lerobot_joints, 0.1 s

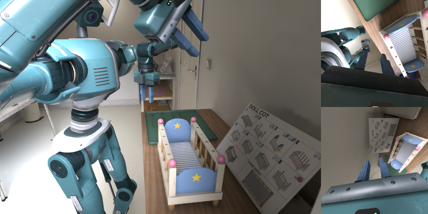R joints 90 67 -48 102 -71 79 84, 480 -264 1343, 53 59 -61, -43 -43 -79, 26. L joints 110 32 -95 138 -74 82 -10, 254 83 1100, 0 0 -100, 92 -40 0, 37. Torso joints 480. Base. Camera 504 -654 1352, -23 91 -35, 97 25 0
{"right_j1.pos": 90.0, "right_j2.pos": 67.3, "right_j3.pos": -47.5, "right_j4.pos": 101.6, "right_j5.pos": -71.4, "right_j6.pos": 79.5, "right_j7.pos": 84.5, "right_grip.pos": 24, "left_j1.pos": 109.7, "left_j2.pos": 31.9, "left_j3.pos": -94.6, "left_j4.pos": 137.9, "left_j5.pos": -74.3, "left_j6.pos": 81.8, "left_j7.pos": -9.5, "left_grip.pos": 33, "t1.pos": 479.9, "forward.pos": 0.0, "left.pos": 0.0, "turn_left.pos": 0.0}

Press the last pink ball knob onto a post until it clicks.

{"done": true}
